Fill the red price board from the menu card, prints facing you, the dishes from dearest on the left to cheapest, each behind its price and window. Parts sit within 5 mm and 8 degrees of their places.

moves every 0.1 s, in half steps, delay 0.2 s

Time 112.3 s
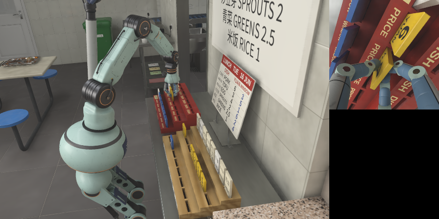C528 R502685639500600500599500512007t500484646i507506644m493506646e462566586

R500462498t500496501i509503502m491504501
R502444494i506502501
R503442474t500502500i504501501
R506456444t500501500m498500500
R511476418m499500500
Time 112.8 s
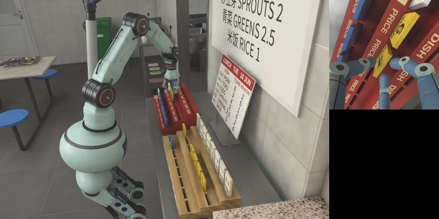C528 R502676638500600500599500512028t500477647i518511646m482511647e459560580

R513488402
R512498394
R512504394
R512508394
R514508395
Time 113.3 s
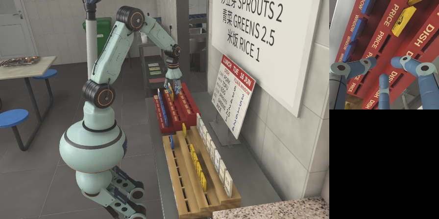C528 R505671614500600501599500512029t500477647i519511647m481511647e456552566

R512508396
R512508394
R512508394
R512508396
R514508395
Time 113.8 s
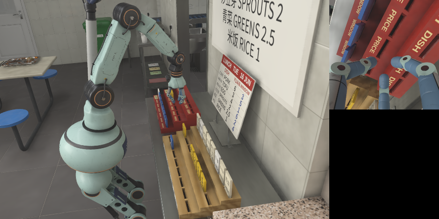C528 R508673585500600501599500512029t500478647i519511647m481511647e455548554

R512508394
R512508396
R512508398
R513508406
R511508420
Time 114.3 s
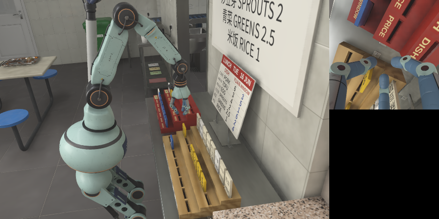C528 R512676554499600501599500512029t500478647i519511647m481511647e455547545

R508508444
R505510468
R502508486
hold
hold
